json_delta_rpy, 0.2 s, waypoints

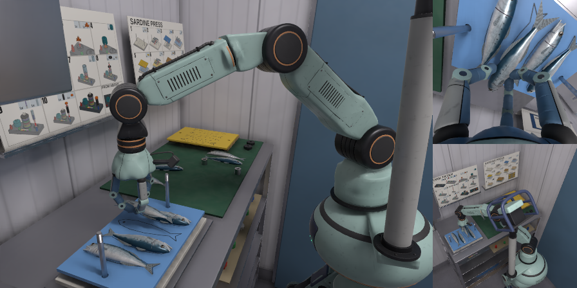R 484 353 1001, 0 -1 -100, 2 100 -1, 21, tips 0 -25 146, 9 12 142, -7 13 142. Base. Camera 123 815 1381, 31 -88 -36, -94 -35 4

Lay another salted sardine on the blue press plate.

{"arm": {"position": {"x": -8.6, "y": 11.9, "z": -7.0}, "rotation": {"roll": 0.6, "pitch": -0.3, "yaw": 3.0}, "grip": 0.04, "thumb": {"thumb_x": 0.0, "thumb_y": 14.0, "thumb_z": -6.0}, "index": {"index_x": -2.0, "index_y": -8.0, "index_z": -3.0}, "middle": {"middle_x": 0.0, "middle_y": -9.0, "middle_z": -3.0}}, "base": {"forward": 0.1, "left": 0.0, "turn_left": 0.0}}
